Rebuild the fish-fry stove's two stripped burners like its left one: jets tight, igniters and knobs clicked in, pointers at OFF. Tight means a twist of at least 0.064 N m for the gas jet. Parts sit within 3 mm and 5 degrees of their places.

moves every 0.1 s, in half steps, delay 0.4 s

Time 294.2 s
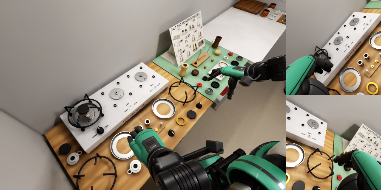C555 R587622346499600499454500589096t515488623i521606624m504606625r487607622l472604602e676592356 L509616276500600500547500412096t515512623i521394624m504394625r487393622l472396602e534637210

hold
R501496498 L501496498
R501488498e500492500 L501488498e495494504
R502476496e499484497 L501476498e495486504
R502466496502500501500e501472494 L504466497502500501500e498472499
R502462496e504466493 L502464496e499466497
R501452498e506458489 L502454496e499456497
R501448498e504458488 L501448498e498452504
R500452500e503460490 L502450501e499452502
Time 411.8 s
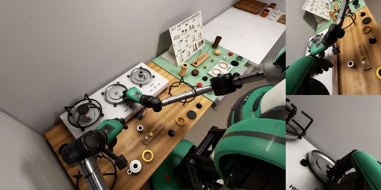C555 R480682368454582534432443546000t514542623i523555625m506554625r490542556l478542551e598631356 L479641292500600500459500409096t515512623i521394624m504394625r487393622l472396602e516615209

Rt500496500i500504500m500504500
Rm500503500
Ri500501500r500499501l500499501
R500500500t500497500 Li498500500m500512501r500507501l500501501
Li496500500m500543488r500533498l502518507
Rr500500501 Li495500500m502559464r502562474l505549500
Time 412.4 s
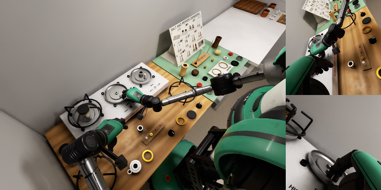C555 R480682368454582534432443546006t514538623i523559625m507559625r490542556l478542551e598631356 L479641292500600500459500409096t515512623i521394624m504394625r487393622l472396602e516615209

Rt501497501 Li496500500m502546454r502556453l507563475
Rt501497501 Lm502522464r503533451l505545455
Lr502508471l503518458
Rt500496501 Lm500502493
Lm500500495l501500496
Rt500496502 Lr500499496l501500497e496488491
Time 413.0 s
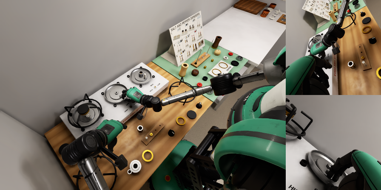C555 R480682368454582534432443546008t515537623i523560625m507560625r490541557l478541552e598631356 L479641292500600500459500409073t515512623i516395624m506454587r490457588l477454593e516615209

Le487462477
Le481440468
Le480432469
Rt500495501 Lr500500499e482432475
Le483434480
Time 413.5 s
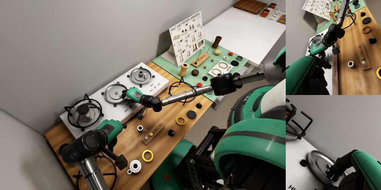C555 R480682368454582534432443546009t515536623i523560625m507560625r490542557l478541552e598631356 L479641293500600500459500409072t515512623i515395624m506456575r490460570l479462562e515614208

Le485442485
Rt500495501
hold
Rt500494501
hold
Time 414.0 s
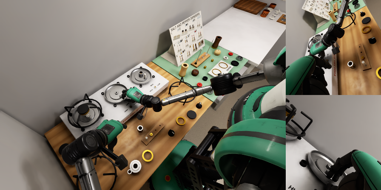C555 R480682368454582534432443546009t515536624i523560625m507560625r490542557l478541552e598631356 L479641292500600500459500409072t515512623i515395624m506456574r490460566l479461560e509593201

hold
R507478499502496496500t500489501i500504500m500504500r500500502l501500502 Lt500497501i500508502
R520454501502490492500t500481501i500510500m500510500r500499504l501499504e530496542 L504504502500498500500t500491502i500514502
R551448506506474480500t500484501i501514501m500514501r500499503l500499503e559488578 L519518512500490500500t500489501i500516501
R583456509512456468500t500492500l501498503e583472606 L536538526500480500500t500489501i500512500
R602464508512444463500t500499500r500500502l501499503e588448617 L553556536500472500500t500490500i500510500
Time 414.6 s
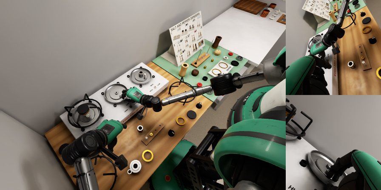C555 R480682368454582534432443546010t515535624i523560625m507560625r490542557l478541552e599631358 L479641292500600500459500409072t515512623i515395624m506456574r490460566l479461560e509593200

R607472506510440463500e580422616 L563568544500466500500t500490500i500512500
R607476506508440463500r500500502l500500502e571400606 L566574546500464500500t500490500i500511500
R605476507505440464500r500500502e561386592 L565574545502464501500t500490500i500511500e501528512
R600478507502440465500r500500502l500500501 L563570544502464501500t500491500i500510500e524572515
R597478508499440468500r500500502l500500501 L562568546502466501500t500491500i500505500
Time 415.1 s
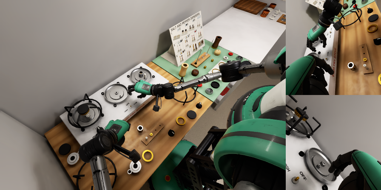C555 R498669370464589527410459514041t515519625i524574626m507574626r490541562l479539557e619620384 L488651298500600500475500403046t515497625i515415626m506456574r490460566l479461560e511594200

R592478509497444471500r500500502 L558562544504468502500t500491500i500505500
R586478508495450475500 L556558540502470501500t500490500
R583480509495450475500 L551554536502472501500t501492498i501512497m500500499r500500499l500500499
R588478507492444476500 L544548532502474501500t500498500i500501500m500500501r499500500l500499500
R592478505490440477500 L535538525499480502500t500494499i500505499m501500500
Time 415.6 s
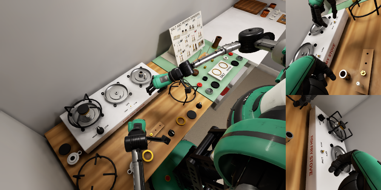C555 R526663370479597516409487460040t515519625i524574626m507575626r490541565l479539559e632590402 L505671310501600500507500400025t515483625i516430626m506456574r490460566l479461560e518612205

R581480504490446481500 L520520513499490502500t499500500i499495501m500500501l500500501
R561484504491460486500 L507506504
R532490503494478490500 Lr501500500
hold
hold
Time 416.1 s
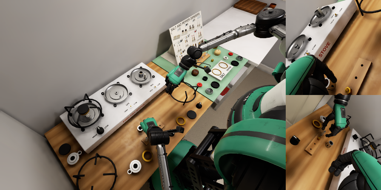C555 R550658371495600505438500421040t515519625i524574626m507575626r490541566l479539559e642581403 L517683319500600500529500404013t516474624i516436625m506457574r490460566l479460559e533629211

hold
R500500500 L498516499500498500500
L496534498
L496542498
L498540499
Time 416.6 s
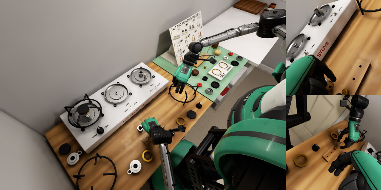C555 R556657372500600501450501413040t515519625i524574626m507575626r490541566l479539559e643581403 L517683319500600500530500404015t515475624i515433625m506456574r490460566l479461560e533629211

L498532499
L500524500
L500514500
hold
hold
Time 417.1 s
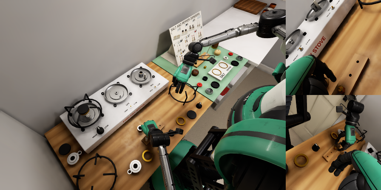C555 R556657372500600501450501413040t515519625i524574626m507575626r490541566l479539559e643581403 L516691319500600500530500405015t515475624i515433625m506456575r490460566l479461560e535630212

hold
Lt500496500i500504500
hold
Li500504500
Lt500497500i500504500
Lt500497500i500504500
Li500505500
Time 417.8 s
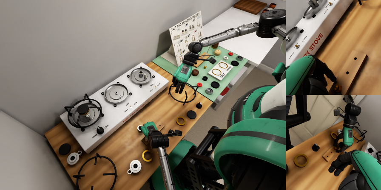C555 R556657372500600501450501413040t515519625i524574626m507575626r490541566l479539559e643581403 L516695319500600500530500405013t515473624i516434625m506456574r490460566l479461560e536631213

Lt500497500i500505500
Lt500497500i501505500
Lt500501500i500502499
Lt501490497i502511496m500500498r500500498l500500498
Lt502479492i504521490m500500497r500500497
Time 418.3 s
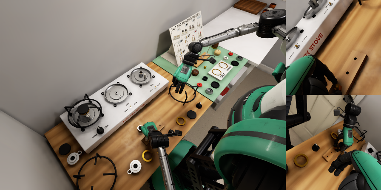C555 R556657372500600501450501413040t515519625i524574626m507575626r490541566l479539559e643581403 L516695319500600500530500405005t515469624i516440626m506456574r490460566l479461560e536631213

Lt503471488i505526487l501500497
Li504526487m500500497r500500497l501499497
Lt505473489i502526487m500500497r500500497
Lm500500497l501500498
Lt507473489m500500497r499500497l500500498
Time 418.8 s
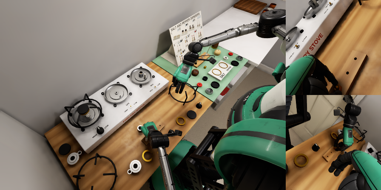C555 R556657372500600501450501413040t515519625i524574626m507575626r490541566l479539559e643581403 L516695319500600500530500405002t515467623i519443625m506456572r491460564l479461558e536631213

Lm500500497l500500498
hold
Lm500500497r500499497l500499498
L500488500498504499500
L500466500498512499500m500500497l500499498
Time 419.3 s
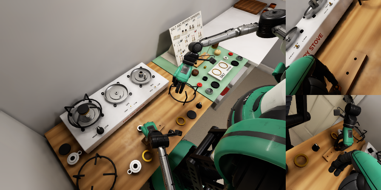C555 R556657372500600501450501413040t515519625i524574626m507575626r490541566l479539559e643581403 L516695319500600500530500405002t514467624i516444625m506456568r490460560l479460555e536631213

L496446500500530500500
L487432503500550500500i505525488m500499498r500499499l500499499
L472424506500560500500
R500500500 L449420507501558498500e409438516
L427428510501546498500r500498499
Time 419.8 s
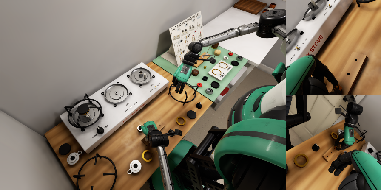C555 R556657372500600501450501413040t515519625i524574626m507575626r490541566l479539559e643581403 L516690319500600500524500403002t515467624i516444625m506456564r490459557l478459552e529627212

L411442515501528498500
L402456519
L401464526501496498500
L404466534500486500500
L407466544500476500500
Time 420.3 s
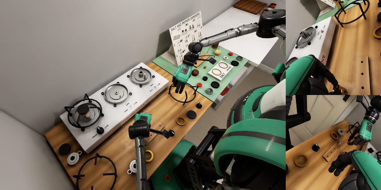C555 R556657372500600501450501413040t515519625i524574626m507575626r490540566l479539559e643581403 L503671321499600500477500403002t515467624i516443625m506455563r490457556l478458551e508614216

L415466555500466500500
L425466567499456502500
L439464579499446502500
L453464586501438503500
L468468589501434503500
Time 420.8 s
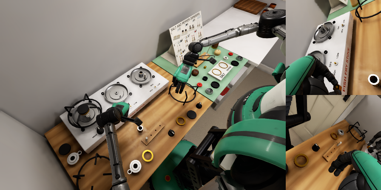C555 R556657372500600501450501413040t515519625i524574626m507575626r490541566l479539559e643581403 L478661330501600500487500401002t515467624i516443625m506455563r490457556l478458551e502616231

L478470590501432503500
L487474590500430504500
L494478589500430504500
L497494589501432503500
L496518586501432503500
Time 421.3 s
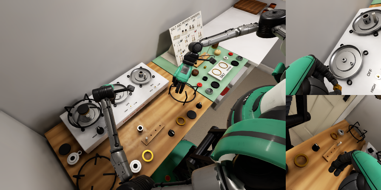C555 R556657372500600501450501413040t515519625i524574626m507575626r490540566l479539559e643581403 L464653352502600500540499408002t515467624i516443625m506455563r490456556l478458551e500619254

L498550569501446503500
L501580541500466504500
L500590518500484504500
L500578504501494503500
L501552498
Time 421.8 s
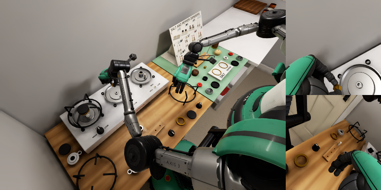C555 R556657372500600501450501413040t515519625i524574626m507575626r490540566l479539559e643581403 L462652375502600500586499449002t515467624i516443625m506455563r490456556l478458551e508617283

L503524499
hold
Lt506473488
hold
L499506497502500501500
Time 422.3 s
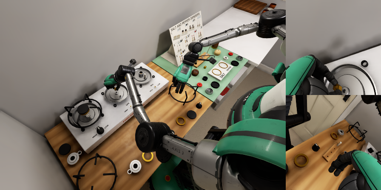C555 R556657371500600501450501413040t515519625i524574626m507575626r490540566l479539559e643581403 L462671379501600500591499459002t515467624i516443625m506455563r490456556l478458551e512619288

L499516497504500500500
L499522497t501474489
L499520497
L501516498500512500500
L501506503502532501500
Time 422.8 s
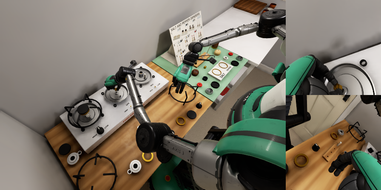C555 R556657372500600501450501413040t515519625i524574626m507575626r490540566l479539559e643581403 L462672379500600501591500459002t519466623i516443625m506455563r490456556l478458551e513620287

L501504503500544500500
L501504503501550498500
L501504503501552498500e478492477
L501504503500552500500
L501504503500550500500
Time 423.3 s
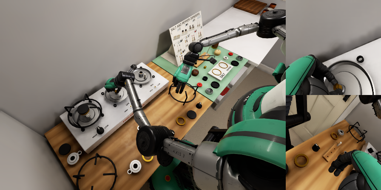C555 R556657371500600501450501413040t515519625i524574626m507575626r490541566l479539559e643581403 L462675379500600502586501449002t518466623i516443625m506455563r490456556l478458551e512621285

L503504504501550498500
L503504504501552498500
L504504502501552498500
L504504502501550498500
L504504502500550500500
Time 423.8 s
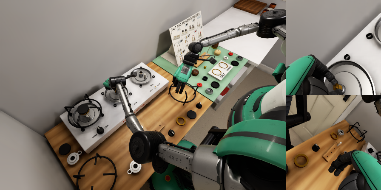C555 R556657371500600501450501413040t515519625i524574626m507575626r490541566l479539559e643581403 L462675379501600502550501413002t518466623i516443625m506455563r490456556l478458551e506618280

L505504503500540500500t500474489i505526487
L505504503501520498500
hold
L504504502500502500500
hold
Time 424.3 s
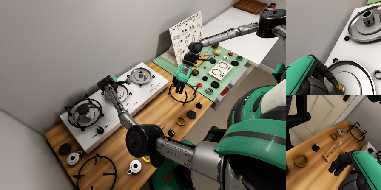C555 R556657371500600501450501413040t515519625i524574626m507575626r490541566l479539559e643581403 L462675379502600502510501400002t518466623i516443625m506455563r490456556l478458551e505613285

hold
Lt501486496i502514495
Lt501500500i500500501
Lt500501500i500499500
Lt500501500i500498500
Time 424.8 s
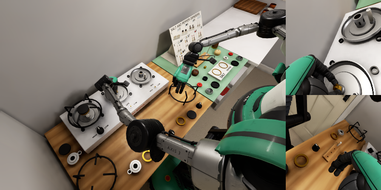C555 R556657371500600501450501413040t515519625i524574626m507575626r490540566l479539559e643581403 L463675379502600502501502400002t515466623i516443625m506455563r490456556l478458551e505611287

Lt501501499i500498499
Lt501502500i500497500
Lt500508500i499490500m500501504r500502504l501502502
Lt500510500i499490500l501502503
Lt500506501m500501508r500502507l501502506
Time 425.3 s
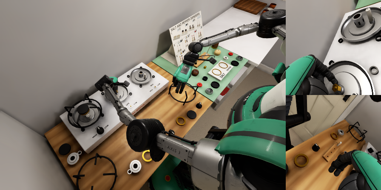C555 R556657372500600501450501413040t515519625i524574626m507575626r490541566l479539559e643581403 L463676380502600502500502400006t515469624i516441625m506455563r490456556l478458551e506611287

Lm500500505r500500504l500501505
Lt500499500m500499504r500500504l500501503
Lt500499500m500500502l500500502
Lt500499500m500500502r499500502l500500502
Lm500500502
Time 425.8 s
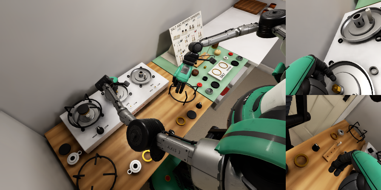C555 R556657372500600501450501413040t515519625i524574626m507575626r490541566l479539559e643581403 L463676380502600502500502400020t515478624i515431625m506456569r490459561l479461555e506611287

L499500493497500501500m500500502r500501502
L499500479496500503500m500500502
L506500476498498504500
L515500481499494502500
L519500485500492500500
L515500483498492499500
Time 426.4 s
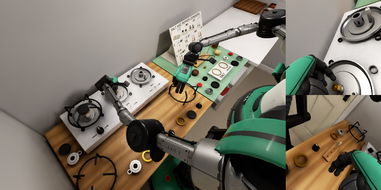C555 R556657372500600501450501413040t515519625i524574626m507575626r490541566l479539559e643581403 L463676378501600500500500400018t515477624i515430625m506456573r490459565l478461559e505612285

L508500480498492499500i500504500
L503500477500492500500
L495500479500492500500i500505500
L484500483501492498500i500505499
L480500490500492500500
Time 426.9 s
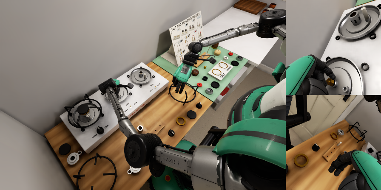C555 R556657372500600501450500413040t515519625i524574626m507575626r490541566l479539559e643581403 L466676373500600500507500400020t515477624i515427626m506456574r490460566l478461559e504618275

L479500498500492500500i499501499
L480500508500492500500
L485500515500492500500i499497501
L492500520500492500500i499496501
L499500524500492500500i499494501
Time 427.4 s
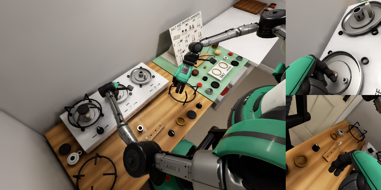C555 R556657371500600501450501413040t515519625i524574626m507575626r490541566l479539559e643581403 L464676370500600500514500401016t515477624i516434625m506456574r490460566l478461559e504619272

L508500524500492500500i499493501
L516498522500492500500i499493501
L523498516500492500500
L528500508500492500500
L526500498500492500500
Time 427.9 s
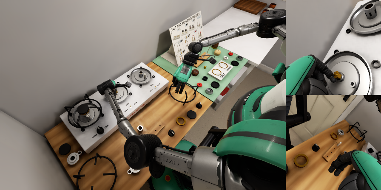C555 R556657371500600501450501413040t515519625i524574626m507575626r490541566l479539559e643581403 L461676374501600500522500402017t515477624i515432625m506456574r490460566l478461559e504617277

L522498489502492501500i501502500e498510474
L515500483500492500500i501504500
L506500480500492500500i501504499
L499502479500492500500i500504499
L492500480500492500500i500504499
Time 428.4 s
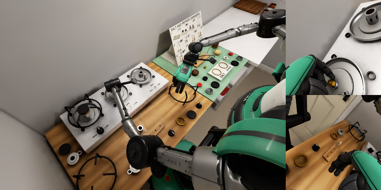C555 R556657372500600501450501413040t515519625i524574626m507575626r490541566l479539559e643581403 L467676375500600500530500405020t515477624i514426626m506456574r490460566l478461559e505620274

L486500484498492499500
L479500489498492499500i499502500
L476500499500492500500
L478500509500492500500i499498500
L485500517500492500500i499496501
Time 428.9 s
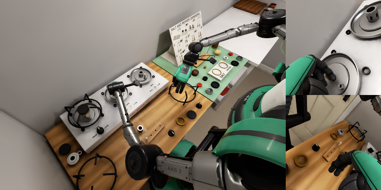C555 R556657372500600501450501413040t515519625i524574626m507575626r490541566l479539559e643581403 L467676371501600500537500407017t515477624i516432625m506456574r490460566l478461559e505621269

L492500520500492500500i499494501
L501500523499492502500i499493501
L508500524499492502500i499493501
L516498522500492500500
L523498516500492500500
